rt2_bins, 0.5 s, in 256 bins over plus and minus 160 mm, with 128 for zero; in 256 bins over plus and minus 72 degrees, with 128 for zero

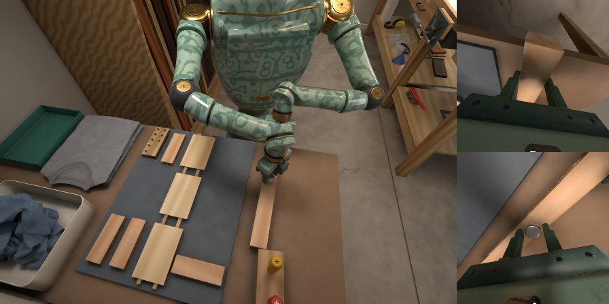R 515 -31 874, 0 0 -100, -62 79 0, 40. L 364 21 841, 34 -11 -93, 32 95 0, 50. Base. Camera 913 -185 1569, -60 2 -80, 8 100 -3

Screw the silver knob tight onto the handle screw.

0 128 128 129 128 129 232 163 128 128 128 128 128 128 163 128 128 128
